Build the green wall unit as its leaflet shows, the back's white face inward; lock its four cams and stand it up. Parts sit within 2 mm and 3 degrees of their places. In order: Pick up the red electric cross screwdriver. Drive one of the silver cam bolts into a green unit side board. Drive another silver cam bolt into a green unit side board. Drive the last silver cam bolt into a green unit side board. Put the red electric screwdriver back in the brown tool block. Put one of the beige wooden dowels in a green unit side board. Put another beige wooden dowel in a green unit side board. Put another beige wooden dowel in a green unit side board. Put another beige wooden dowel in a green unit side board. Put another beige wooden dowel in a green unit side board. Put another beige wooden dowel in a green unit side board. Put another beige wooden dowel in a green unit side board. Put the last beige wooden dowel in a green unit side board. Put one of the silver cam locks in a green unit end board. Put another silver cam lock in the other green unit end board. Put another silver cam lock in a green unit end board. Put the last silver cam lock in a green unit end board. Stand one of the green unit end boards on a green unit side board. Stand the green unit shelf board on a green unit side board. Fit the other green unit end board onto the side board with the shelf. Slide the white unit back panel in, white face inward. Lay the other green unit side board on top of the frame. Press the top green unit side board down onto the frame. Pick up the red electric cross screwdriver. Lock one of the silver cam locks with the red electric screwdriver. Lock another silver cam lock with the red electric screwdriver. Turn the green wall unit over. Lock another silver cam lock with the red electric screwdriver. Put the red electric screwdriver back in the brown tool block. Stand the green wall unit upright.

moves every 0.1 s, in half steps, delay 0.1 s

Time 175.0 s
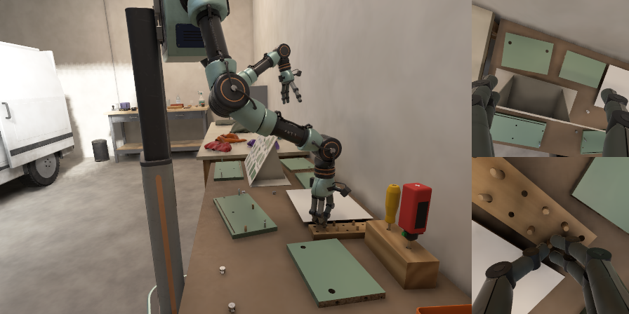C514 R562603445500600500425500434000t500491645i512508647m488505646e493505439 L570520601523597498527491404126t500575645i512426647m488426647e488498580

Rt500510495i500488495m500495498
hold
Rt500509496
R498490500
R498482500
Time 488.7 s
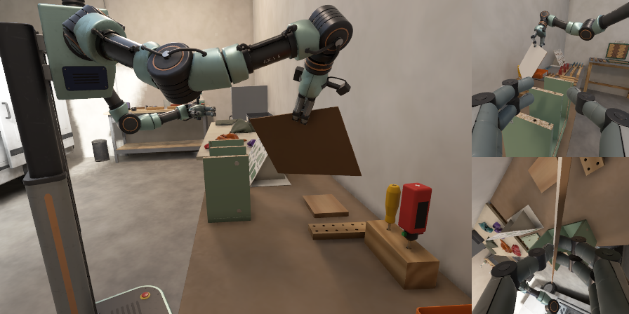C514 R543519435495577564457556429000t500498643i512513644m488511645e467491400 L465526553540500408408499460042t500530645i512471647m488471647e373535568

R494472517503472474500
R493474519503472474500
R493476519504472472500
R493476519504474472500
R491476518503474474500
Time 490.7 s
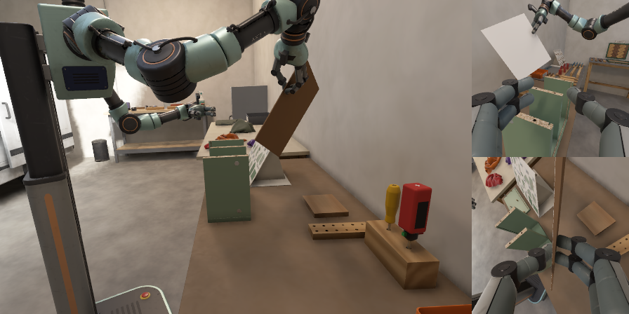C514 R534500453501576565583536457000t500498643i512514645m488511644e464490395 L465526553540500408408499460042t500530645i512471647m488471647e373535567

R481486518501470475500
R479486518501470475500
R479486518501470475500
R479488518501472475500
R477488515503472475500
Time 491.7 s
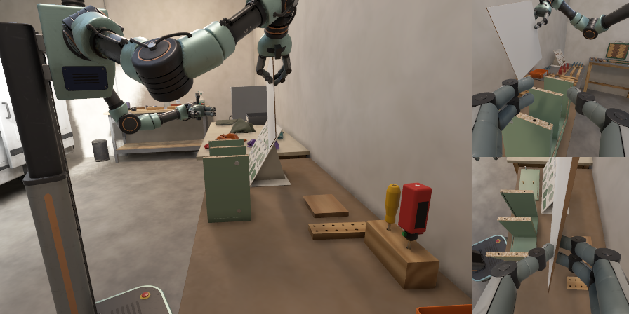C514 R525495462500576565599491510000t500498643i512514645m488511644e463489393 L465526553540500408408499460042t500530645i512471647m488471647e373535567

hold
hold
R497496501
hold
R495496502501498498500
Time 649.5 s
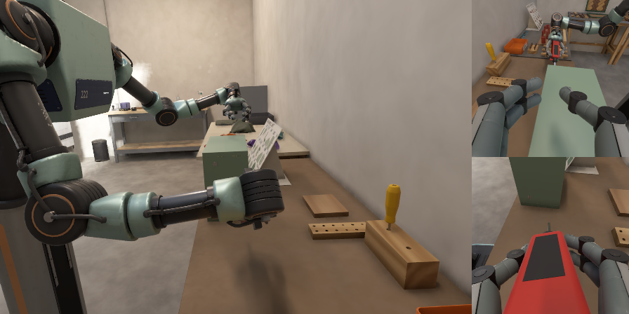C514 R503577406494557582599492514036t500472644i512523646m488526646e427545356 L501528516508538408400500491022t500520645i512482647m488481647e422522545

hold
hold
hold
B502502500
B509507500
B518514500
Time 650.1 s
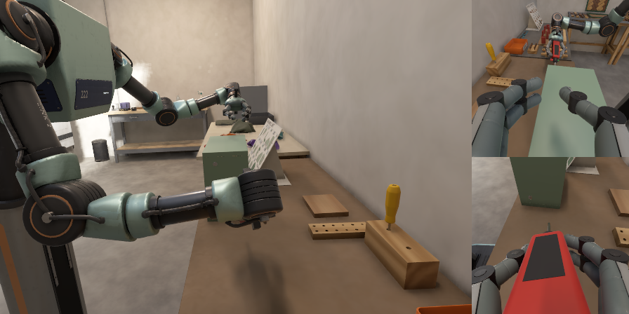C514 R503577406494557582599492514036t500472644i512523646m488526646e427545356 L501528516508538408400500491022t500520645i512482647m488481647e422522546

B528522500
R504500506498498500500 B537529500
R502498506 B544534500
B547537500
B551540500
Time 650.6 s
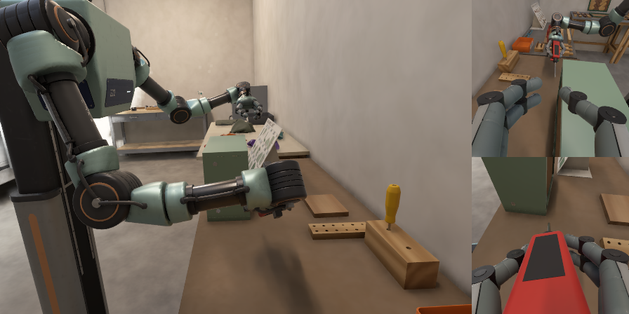C514 R518577420493558581599492514036t500472644i512523646m488526646e442545370 L516528530508538408400500491022t500520645i512482647m488481647e437522559

B552540500
B550538500
B547536500
B544534500
B537529501
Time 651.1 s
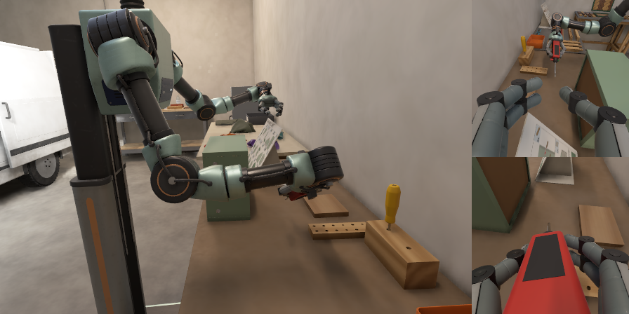C514 R543577443493558581599492514036t500472644i512523646m488526646e467545393 L541528553508537408400500491022t500520645i512482647m488481647e461522582

B528522501
B519515500
B509508500
hold
hold
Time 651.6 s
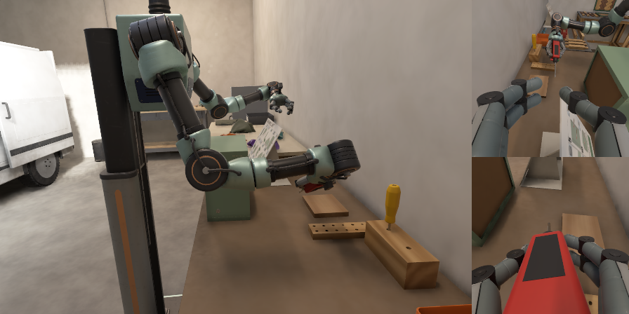C514 R556577455493558581599492515036t500472644i512523646m488526646e479545404 L553528565508537408400500491022t500520645i512482647m488481647e473522594

hold
hold
hold
hold
hold
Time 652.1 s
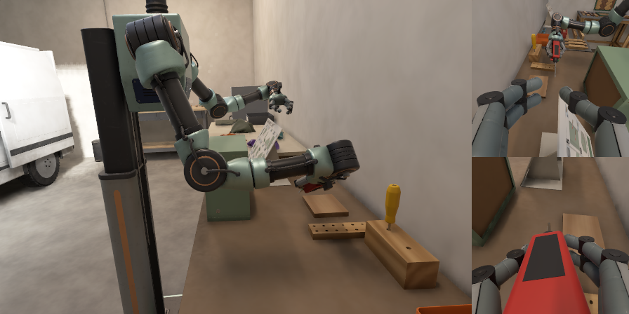C514 R555577455493558581599492515036t500472644i512523646m488526646e479545404 L553528565508537408400500491022t500520645i512482647m488481647e474522594

hold
hold
hold
R503494488496500500500
R510488477492502499500
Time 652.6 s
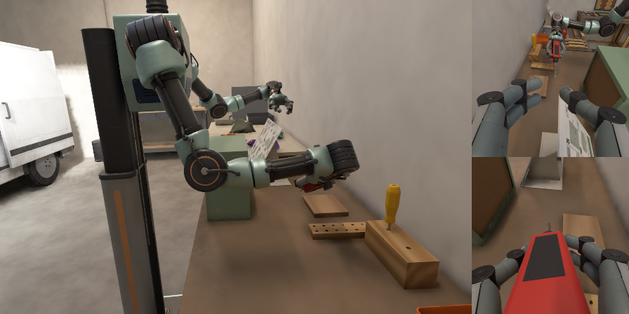C514 R555577455493558581599492515036t500472644i512523646m488526646e479545404 L553528565508538408400500491022t500520645i512482647m488481647e474522594

R515482463486502497500
R520478450482502497500
R527472436476502498500
R533468427472504498500
R534466423470504496500
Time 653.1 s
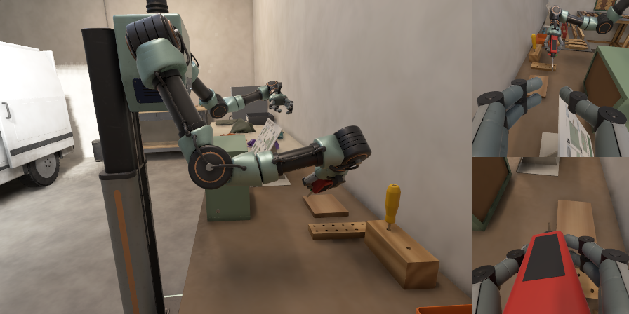C514 R560573444495569573599492514036t500472644i512523646m488526646e484542399 L553528565508538408400500491022t500520645i512482647m488481647e474522594

R534466423470504496500
R536464421468506496500
R537466425470506496500
R538466425468506496500
R541466427468506496500
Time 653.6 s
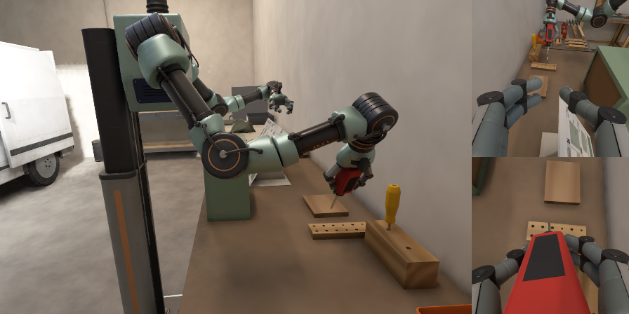C514 R570565423500586551599493511036t500472644i512523646m488526646e493535393 L553528565508538408400500491022t500520645i512482647m488481647e474522594

R545466428466506499500
R549466432464506499500
R558468442464506499500
R562470449462508501500
R563472461464506501500
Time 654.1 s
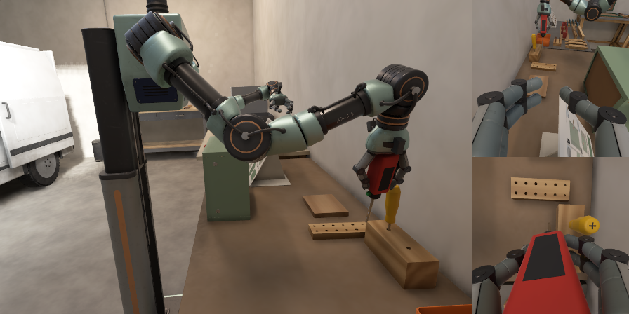C514 R583558403503597523600495508036t500472644i512523646m488526646e505525395 L553528565508538408400500491022t500520645i512482647m488481647e474522594

R556478472466504501500
R545494483472504500500
R531508490480502500500
R514520495
R502522498496500500500
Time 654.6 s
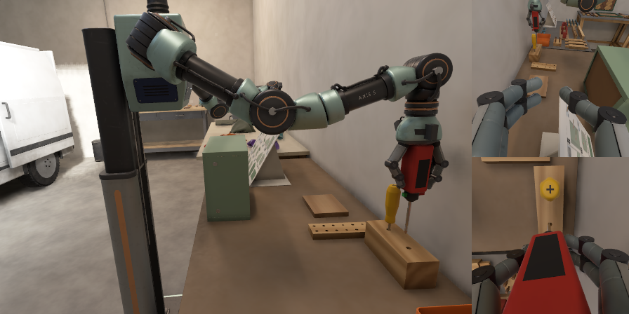C514 R597555395501600497600499504036t500472644i512523646m488526646e518514405 L553528565508538408400500491022t500520645i512482647m488481647e473522594

R498516500
hold
hold
R496494500500500498500
hold
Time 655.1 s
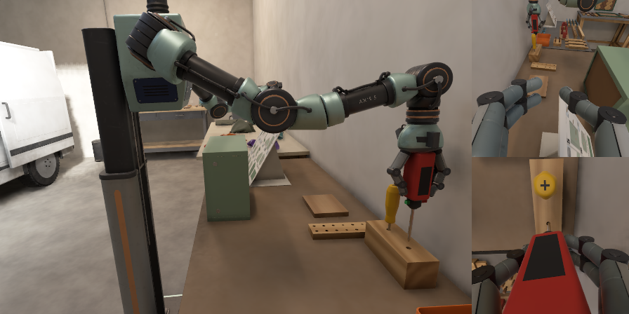C514 R597559395501600495600500504036t500472644i512523646m488526646e518514406 L553528565508538408400500491022t500520645i512482647m488481647e473522594

R496496498
hold
R496502494502500500500
R493508490
R491512491
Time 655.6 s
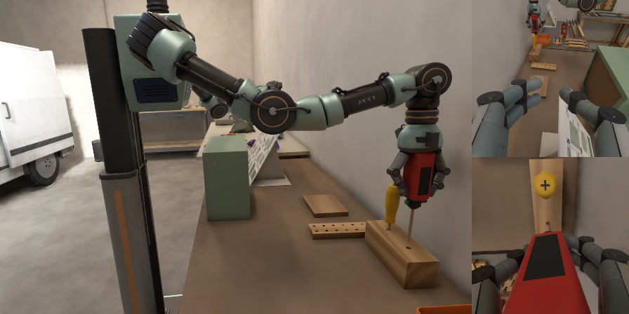C514 R597559395501600495600499504036t500472644i512523646m488526646e518514405 L553528565508538408400500491022t500520645i512482647m488481647e473522594

R492512495
R494512496
R496510498
R498504500
R498498500
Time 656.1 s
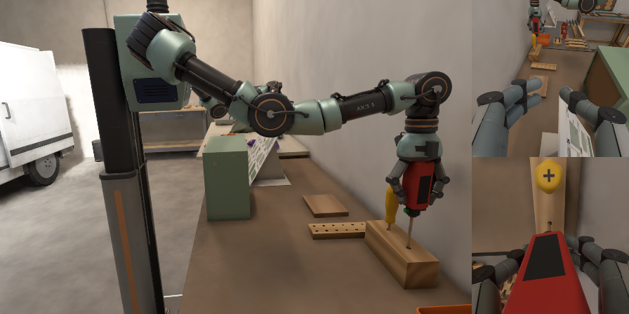C514 R596564393501600496600499504036t500472644i512523646m488526646e517516404 L553528565508538408400500491022t500520645i512482647m488481647e473522594

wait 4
R496494500
hold
R496494500
hold
hold
R498504498
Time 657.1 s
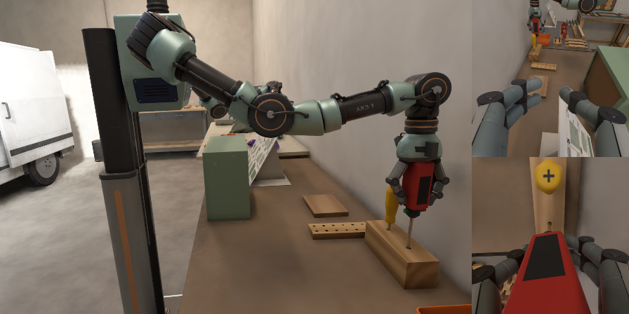C514 R596564393501600496600499504036t500472644i512523646m488526646e517516404 L553528565508538408400500491022t500520645i512482647m488481647e473522594

R498516498
R496528500
R496536500
R496538500
R496538500
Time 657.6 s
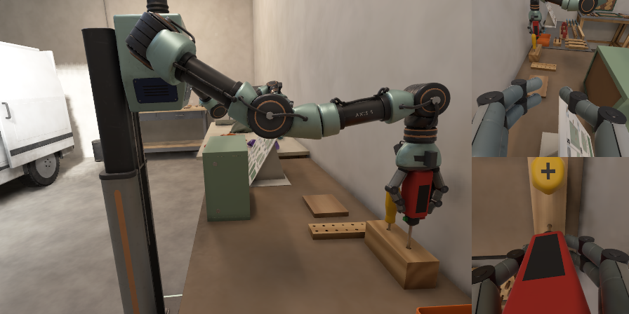C514 R597570393501600496600499504036t500472644i512523646m488526646e516516405 L553528565508538408400500491022t500520645i512482647m488481647e473522594

R496532500
R496524500t500524492i500479493m500482495
R496510500t500509498i500493498m500494499
Rt500499500i500501500m500501500
Rt500498500i500502500m500502500
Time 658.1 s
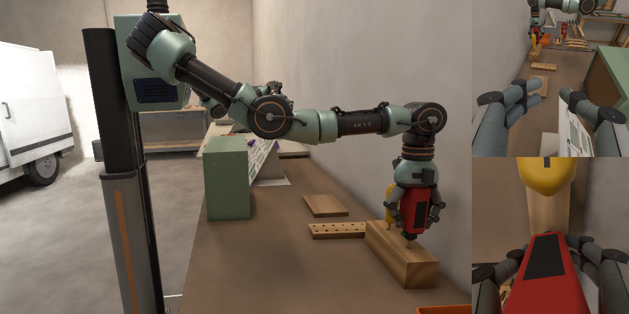C514 R597578393501600495600499504037t500471645i512524646m488527646e516517406 L553528565508538408400500491022t500520645i512482647m488481647e473522594

Rt500497500i500503500m500503500
Rt500497500i500504500m500504500
Rt500487500i500516500m500512500
Rt500487500i500516500m500513500
Rt500491500i500513500
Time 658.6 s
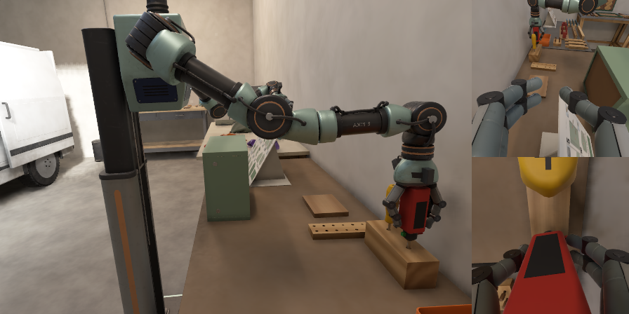C514 R596578394501600495600499504048t500466645i512530647m488532646e516517406 L553528565508538408400500491022t500520645i512482647m488481647e473522594

hold
hold
hold
Rt500499501
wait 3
R498472498
R498444498
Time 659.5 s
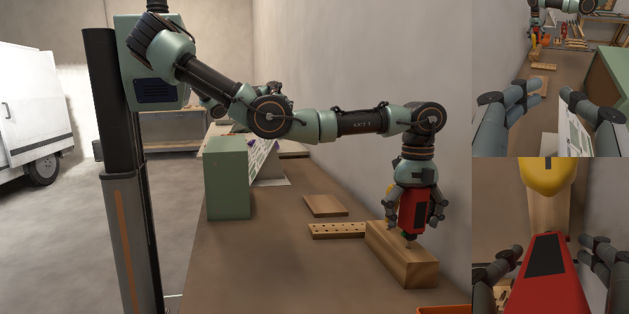C514 R596578394501600495600499504070t500456646i512542647m488542646e516517406 L553528565508538408400500491022t500520645i512482647m488481647e474522594

R498424498
R496418500
R496412500
R496414500502500498500
R488428507502498494500
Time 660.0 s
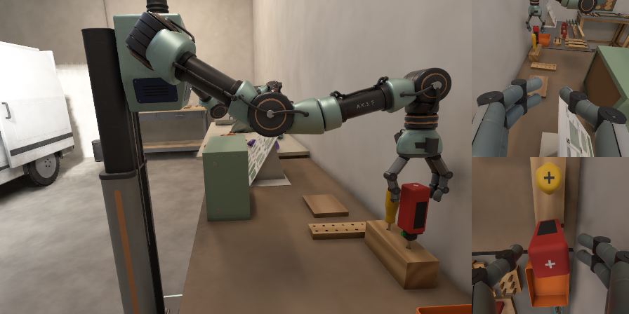C514 R596559394502600495600499504070t500456646i512542647m488542646e517515404 L553528565508538408400500491022t500520645i512482647m488481647e474522594

R479442516501494488500
R466472529500490480500
R455494539502488474500
R445508544504486470500
R441508547504484468500
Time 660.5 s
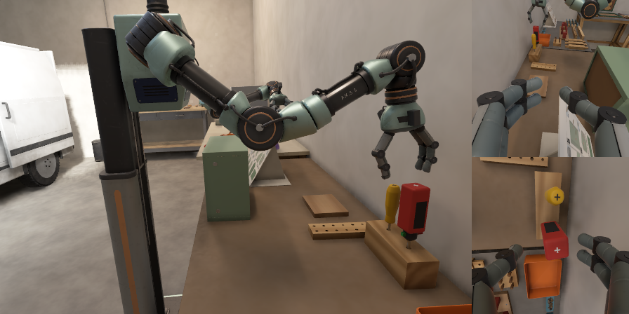C514 R591548400517599497598484510070t500456646i512542647m488542646e509525402 L553528565508537408400500491022t500520645i512482647m488481647e474522594

R437510549504484470500
R439508547504486470500
R437508547504486470500
R435508547504484468500
R433506547504484468500
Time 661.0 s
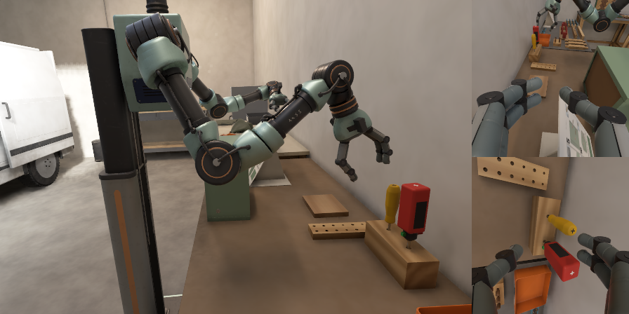C514 R576550413544590503587456522070t500456646i512543647m488542646e484541398 L553528565508537408400500491022t500520645i512482647m488481647e474522594

R433506547504484470500
R433506547506484471500
R435506545506484471500
R447504536506486475500
R462502525505490482500
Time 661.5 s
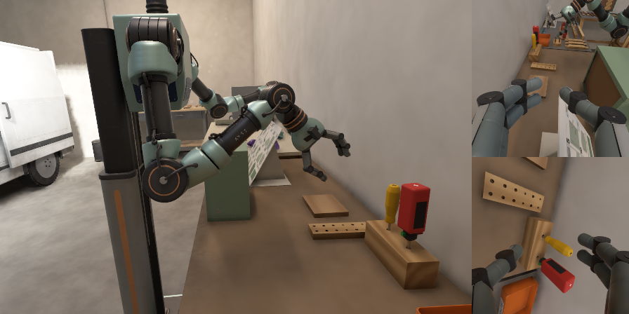C514 R559552426567573513567433532070t500456646i512543647m488542646e454549398 L553528565508537408400500491022t500520645i512482647m488481647e474522594

R479500512
hold
hold
hold
R498498498500500498500
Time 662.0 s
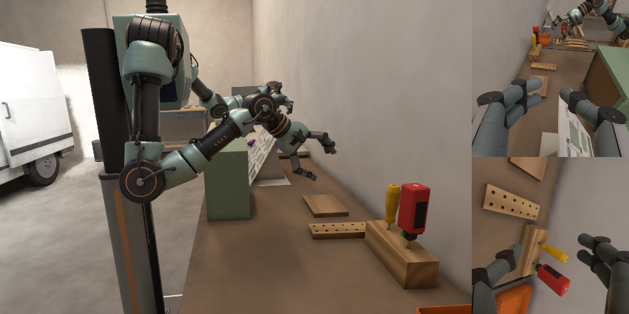C514 R554552430572567518560427534070t500456646i512543647m488542646e444549399 L553528565508537408400500491022t500520645i512482647m488481647e474522594

hold
B498500499
B493502494
B484505487
B475508480
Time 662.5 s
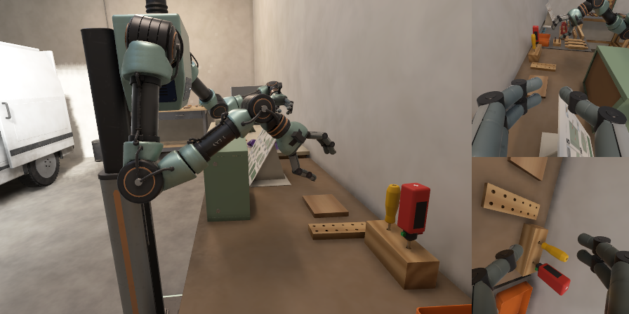C514 R553552429572567517560427533070t500456646i512543647m488542646e442549400 L553528564508538408400500492022t500520645i512482647m488481647e473522593

B466511473
B458513466
B451516461
B446518456
B442520452
